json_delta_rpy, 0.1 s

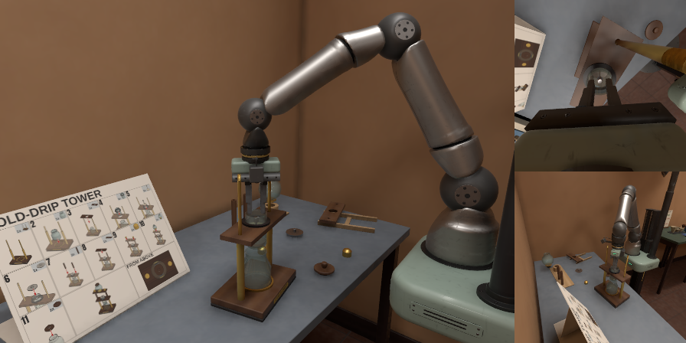R 438 277 227, -1 -1 -100, -74 -67 1, 20. Base. Camera -89 929 550, 60 -75 -27, -78 -63 0

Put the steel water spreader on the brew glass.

{"arm": {"position": {"x": -5.0, "y": -3.0, "z": 10.1}, "rotation": {"roll": -0.2, "pitch": -0.2, "yaw": 0.0}, "grip": 0.21}}
